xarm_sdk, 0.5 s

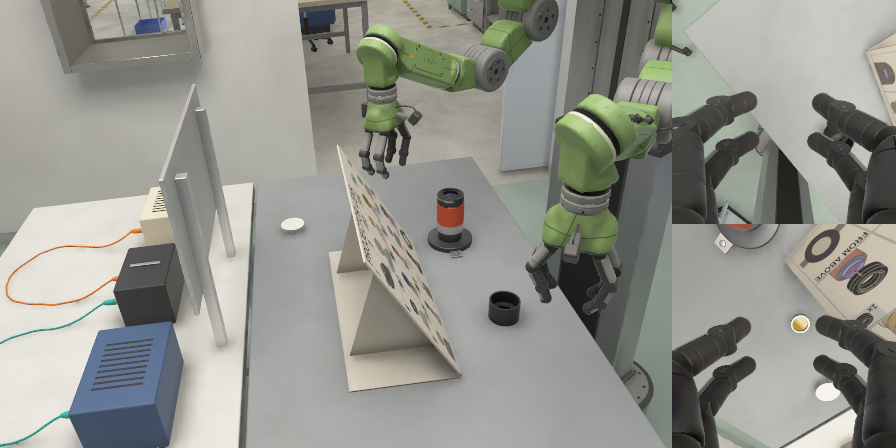R 440 -197 1035, -1 1 -100, 96 28 -1, 50, tips 19 -33 147, 18 33 147, -18 33 147, -18 -33 147. L 540 338 1051, -1 0 -100, 43 -90 0, 42, tips 18 29 147, 18 -29 147, -18 -29 146, -18 29 147. Base. Camera 1182 727 1625, -46 -72 -53, -81 58 -8
right.set_servo_cartesian([439.7, -197.4, 1035.2, -179.7, -0.8, 106.2])
right.set_gripper_position(334)
right.move_thumb(18.6, -32.9, 146.7)
right.move_index(18.4, 32.6, 146.6)
right.move_middle(-18.4, 33.0, 146.5)
right.move_ring(-18.4, -33.0, 146.9)
left.set_servo_cartesian([539.9, 338.2, 1051.5, 179.9, 0.5, 25.7])
left.set_gripper_position(284)
left.move_thumb(18.5, 29.1, 146.6)
left.move_index(18.4, -29.0, 146.8)
left.move_middle(-18.4, -28.8, 146.3)
left.move_ring(-18.4, 28.8, 146.7)
base.move(0.0, 0.0, 0.0)

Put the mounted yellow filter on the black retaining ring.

right.set_servo_cartesian([468.9, -261.1, 966.1, -180.0, 0.0, 115.6])
right.set_gripper_position(332)
right.move_thumb(18.6, -33.3, 146.7)
right.move_index(18.4, 32.9, 146.6)
right.move_middle(-18.4, 33.4, 146.6)
right.move_ring(-18.4, -33.3, 146.9)
left.set_servo_cartesian([539.4, 337.7, 1051.9, 180.0, 0.5, 25.7])
left.set_gripper_position(282)
left.move_thumb(18.5, 29.0, 146.5)
left.move_index(18.4, -29.4, 146.8)
left.move_middle(-18.4, -28.7, 146.1)
left.move_ring(-18.4, 28.5, 146.4)
base.move(0.1, 0.1, 0.0)
